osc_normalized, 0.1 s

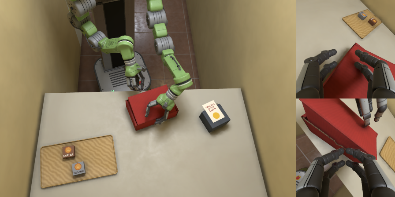R 519 -30 112, 60 8 -79, 56 -75 35, 2, tips 19 -10 146, 18 8 146, -18 7 146, -18 -9 146. L 705 -12 113, 28 -67 -69, -77 -58 26, 45, tips 18 31 146, 18 -30 146, -18 -31 147, -18 32 147. Base. Camera 1113 -237 1288, -40 18 -90, 33 94 5

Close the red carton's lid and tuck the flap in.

[-0.015, -0.075, 0.043, -0.002, 0.009, 0.003, 0.65, 0.000, 0.000, 0.000, 0.000, 0.000, 0.000, 0.000, 0.000, 0.000, 0.000, 0.000, 0.000, -0.013, 0.005, -0.005, 0.026, -0.071, -0.078, 0.29, 0.000, 0.000, 0.000, 0.000, 0.000, 0.000, 0.000, 0.000, 0.000, 0.000, -0.009, 0.002, 0.000, 0.000, 0.000]
